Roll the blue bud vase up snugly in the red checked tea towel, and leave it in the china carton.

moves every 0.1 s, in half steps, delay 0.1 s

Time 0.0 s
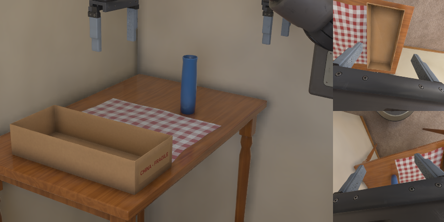C521 R574584607500600500444500417110e605488654 L473575545500600500443500418110e492492487

hold
B504500502
B516500506
B532500511
B546501516
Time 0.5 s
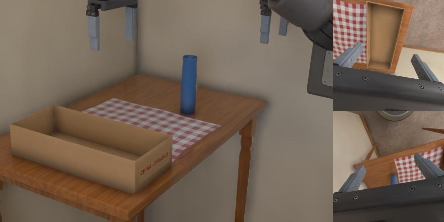C521 R573583607499600500444500417110e602488656 L472574545500600501444500417110e490492488

B555501521
L492506502 B560501522
B559501520
B553501519
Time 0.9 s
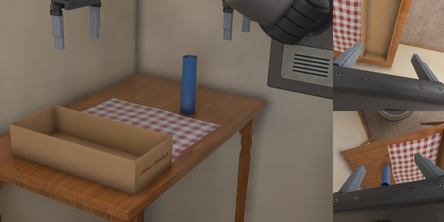C521 R546584618500600500449500414110e578488666 L449575549500600500449500414110e475492492

L504496500 B542501516
B529500510
B513500504
hold
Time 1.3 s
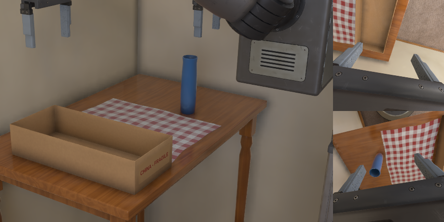C521 R529584623500600500452500412110e556488673 L434575551501600500452500412110e461492495

L509494496
hold
hold
hold
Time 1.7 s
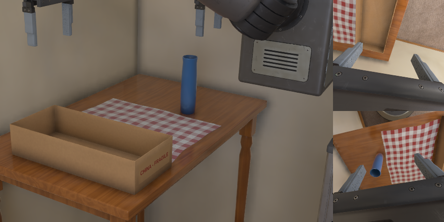C521 R531583623499600500453500412110e555488674 L436574551500600500452500412110e461492495

hold
hold
hold
R504512498500512500495 L512504512501510497500
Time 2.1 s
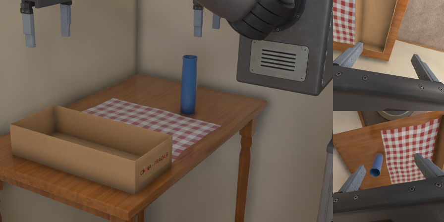C521 R530584623500600500453500412110e555488674 L435575551500600500452500412110e461492495

R505532496500526500482 L522512532503520492497
R510560494500548500500 L542522559509538485500
R513578490500562500486e454516472 L555526577514550481496
R517580489500562500500e457458422 L560526577515552483500
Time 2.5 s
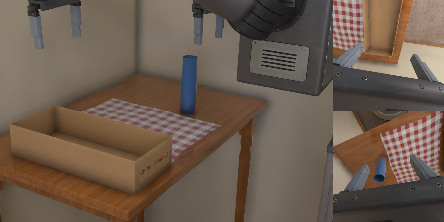C521 R531592622500600500434500425085e551492674 L441577559507600504438507422104e460494498

R515566489500556500500e461416375 L551520566514544488500
R513556490498552501500e458424357 L546516554514540488500
R511562489498558501486e442476381 L551520561516544487500
R513582490498570501500e426548442 L562528582522554485500
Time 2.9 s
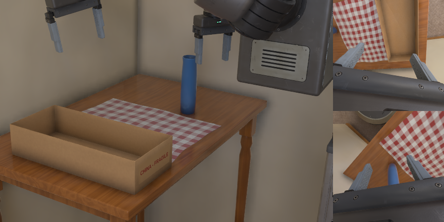C521 R534605620500600500410500456072e542482653 L451581571518598509418520446104e458497506

R518602491498582501485e420612509 L572534600528562484495
R520610492498586501500e428654551 L574534606533564484500
R520608490498584501487e444668558 L575530603535562485494
R520602485500580500500e460666555 L575530597536560487500
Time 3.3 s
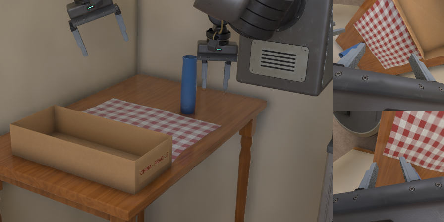C521 R537625618499600499400499509043e527499649 L465588591534593516407536489096e457504516

R518586486500568500495e478644541 L577532596540560488500
R512562488500550500500e493610529 L575538597543558489500
R507536495500530500500e498562516 L571540598544554491495
R504516498e500532506 L571542598546552492500
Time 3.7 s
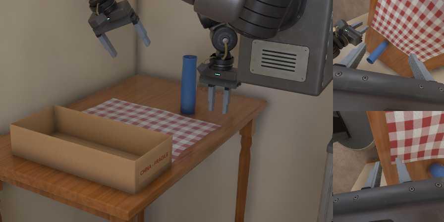C521 R540641616500600499413500549032e522528658 L480595610549584523416539537091e457514529

Re501508502 L570540597549550493500
L571544594552550494500
L568538595552546496495
L567540594552544496500
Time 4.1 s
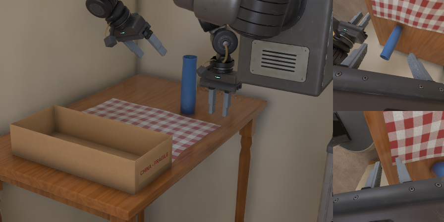C521 R541642616499600499415500552032e522532659 L492602627561574529434527570091e461527543

L554534579546534496500
L542526559534524499500
L522514532522512500500
L510504513
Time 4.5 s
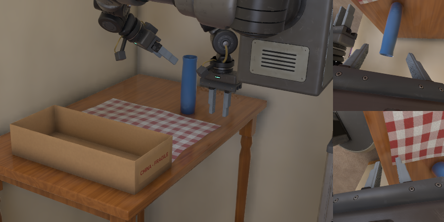C521 R541642616500600499415500552032e522532659 L504609643571562533456502590086e467540555

hold
hold
L498500501500500500500
R500500500 L500500500
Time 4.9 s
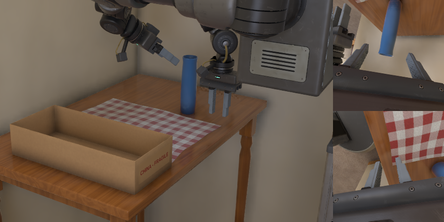C521 R541642615500600499415500552032e522532659 L505609644571561534457500590086e468541556

L502502499
L510508502
L518516508500500500496
L537530515
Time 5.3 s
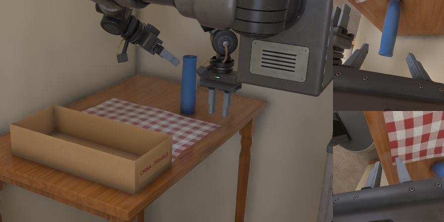C521 R541642615500600499415500552032e522532659 L505610644571561534457500590086e468542557

L552542522500500500492
L560550525
L559548523500500500491
L547542520e530524526
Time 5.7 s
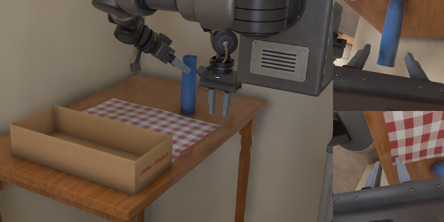C521 R541642616500600499415500552032e522532659 L516618649572561534457500590071e473548561

L537532515500500500484e526514522
L524520512e519514514
L514510507
L505504502
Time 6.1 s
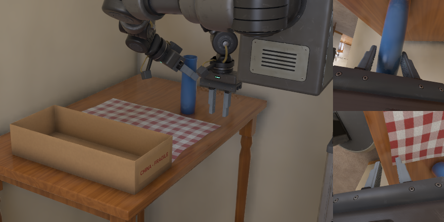C521 R541642616500600499415500552032e522532659 L523624652572561534458500591053e478552566

hold
hold
L500500500500500500479
hold
hold
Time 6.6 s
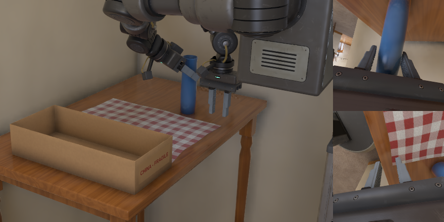C521 R541642616500600499415500552032e522532659 L523624652572561534457500591053e479553566

hold
hold
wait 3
L500488496507504506500
L497474493516512513500
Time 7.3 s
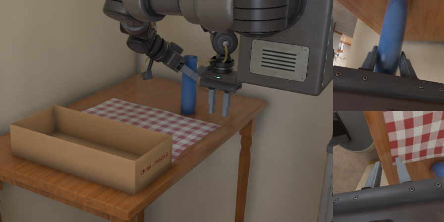C521 R541642616500600499415500552032e522532659 L523624652572561534457500591044e479553566

L492454486533524523500
L488444477545536531500
L485452463553544539500
L480470452554548542500
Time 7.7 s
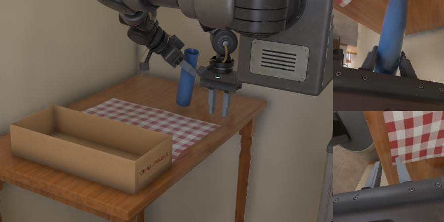C521 R541642616500600499415500552032e522532659 L522619650568564536469482593044e474543563

L476486443555550544500
L475494439554552547500e472444458
L475496439552554548500e470458454
L475498439550554548500e469470452
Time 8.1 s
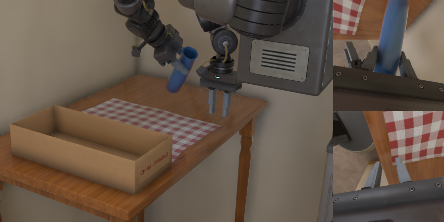C521 R541642616500600499415500552032e522532660 L518613639560569540516441579044e468530556

L474500437550556548500e468478448
L473508435548558549500e470484449
L473526435547558550500e468506448
L472548433543558552500e464530445
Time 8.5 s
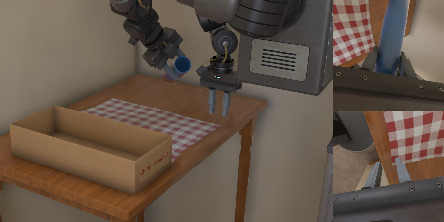C521 R541642616500600499415500552032e522532660 L512614626551574544561432541044e462525546

L474570431541558552500e460564441
L471584430542558554500e463578437
L470590428540560555500e467586436
L471590430537560554500e474598426
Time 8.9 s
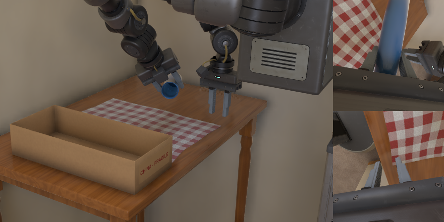C521 R541642616500600499415500552032e522532660 L508624615543577547587451500044e455535534

L477582438531554550500e480588430
L480578447526544541500e488578440
L487564464518530527500e498568458
L492548482511516515500e502550473
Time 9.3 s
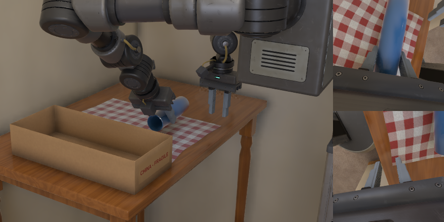C521 R541642615500600499415500552032e522532660 L502643601534579551589492455044e451552521

L498534494e504534490
L499520498501502502500e504518498
L501508502
hold
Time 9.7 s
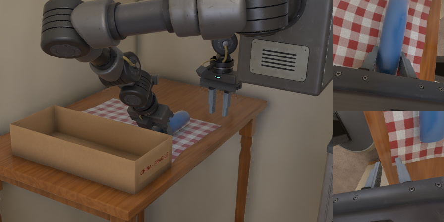C521 R541642616500600499415500552032e522532660 L501651598532579552585500448044e451560518

hold
L500502500501500502524
hold
hold
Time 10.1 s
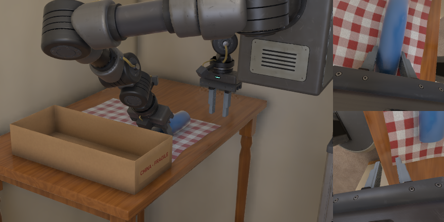C521 R541642615500600499415500552032e522532660 L501651598532579553585501448044e452560518

hold
hold
hold
L500498500
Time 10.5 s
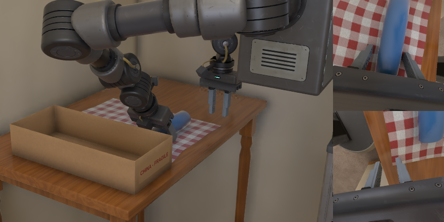C521 R541642616500600499415500552032e522532660 L501652598532579553585501448068e452561518

L499488498
L498476494
R498500501 L497456488496500502497
R496502502498500501500e509512516 L501444476491500504500
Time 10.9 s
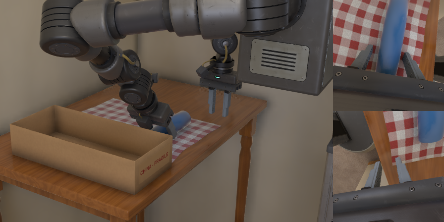C521 R541642616500600499415500552032e522532660 L500649598532579553585501448068e451559517

R490510508497500503500e523530540 L508446458479500511490
R486516514495500504500e534544557 L515462437467500520477
R483518518495500504500e536540555 L522486422455502527500
R485514515e533530543 L524506412450502531493
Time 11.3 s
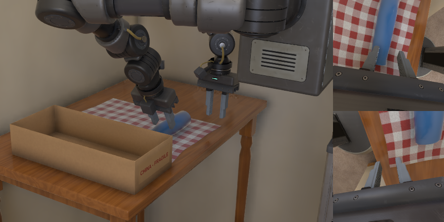C521 R538644617498600497415500552032e526536666 L502639588524589539585500448042e450545520

R490508508498500501500e517518525 L521522415452500531500
R496502502498500501500e511506511 L517530426459500526497
L512530445469500519500e540512576
L508516466479500513500e530508551
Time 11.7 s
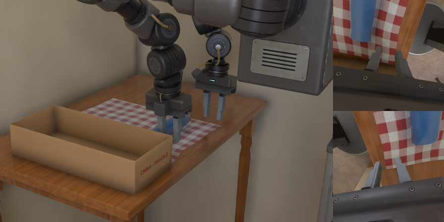C521 R537646619497600495415500552032e531541672 L506644573506599511585500448032e458536541

L506510482e515508526
hold
hold
R502504499
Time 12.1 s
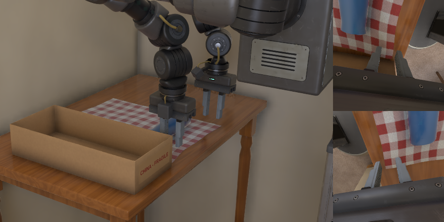C521 R537645619497600495415500552032e531540672 L507645569502600505585500448032e462536547

hold
R500502500 L500502500
R500508500e502514506 L500508500
R500516500e512534512 L500516500
R498524501e518552517 L500526500e494542485
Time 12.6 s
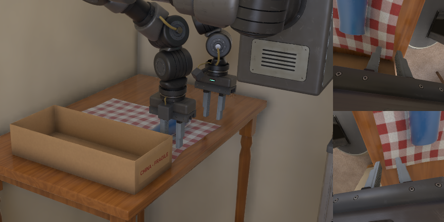C521 R537646619497600495415500552032e531541672 L507646569502600505585500448032e462538547

R498530501e521560519 L500530500e492552482
R500536500500502500500e518556512 L501536497
R499530498e511540506 L499528498
R499522498 L501522497
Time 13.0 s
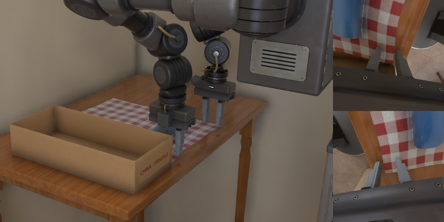C521 R537652619497600495415500552032e535552675 L507652569503600505585500448032e460546545

R500512500 L500512500
hold
hold
hold
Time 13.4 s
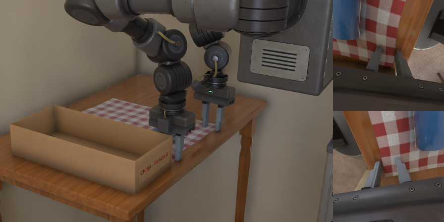C521 R537654619497600496415500553032e535555676 L507654569502600505585501448032e460548545

R498504501500500500497 L500504500500500500497
R498504501500500500491 L498504501500500500492
R496504502 L497504503
R494502502499500498493 L493502505500500500492
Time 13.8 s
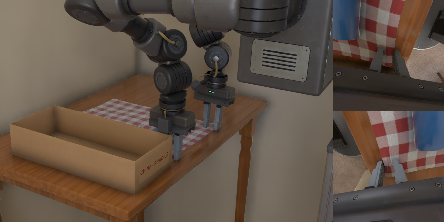C521 R536654619496600496415499553023e535555675 L507654569502600504585500447024e461548545

R493502505 L492502506
R493502505497500499494 L492502506500500500494
R493502505 L492502506
R493502505500500500496 L493502505500500500496
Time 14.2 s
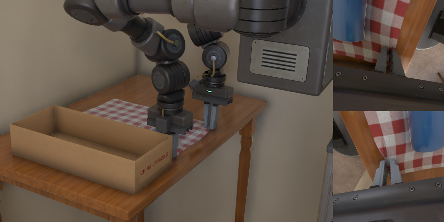C521 R535654620497600495415500552010e536554676 L506654570502600504585500447010e460548544

R492504506 L493502503
R493504503 L493502503500500500495
hold
R497502503 L494502502
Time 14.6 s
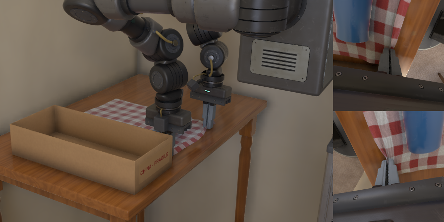C521 R534654620497600496415499552003e536554677 L505654571502600504585500447002e460548544

hold
hold
hold
R497496503 L496496502
R492486506 L491486504
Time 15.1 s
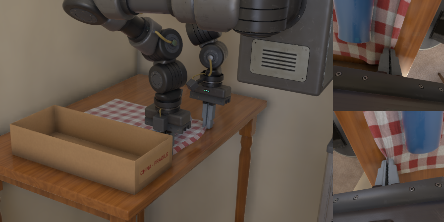C521 R534654620497600496415499552003e536554677 L504654571503600504585500447002e460548544

R484470509500500500495 L484470509
R479456513 L478456514
R471450519 L471450519
R464450523 L462450522
